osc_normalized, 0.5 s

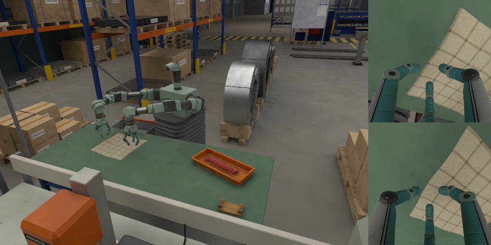R 610 -278 912, 0 0 -100, -17 99 0, 44, tips 0 -30 146, 26 15 147, -26 15 147. L 559 7 912, 0 0 -100, 94 -35 0, 44, tips 0 30 146, 26 -15 147, -26 -15 147. Base. Camera 1540 1298 1814, -70 -57 -43, -62 78 -3

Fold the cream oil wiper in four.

[-0.005, -0.004, -0.238, 0.000, 0.002, -0.015, 0.50, 0.000, 0.021, -0.001, -0.030, -0.017, -0.001, 0.027, -0.013, -0.001, 0.003, 0.003, -0.241, 0.003, 0.003, -0.013, 0.49, 0.000, -0.027, 0.000, -0.026, 0.017, -0.001, 0.026, 0.012, 0.000, 0.000, 0.000, 0.000]
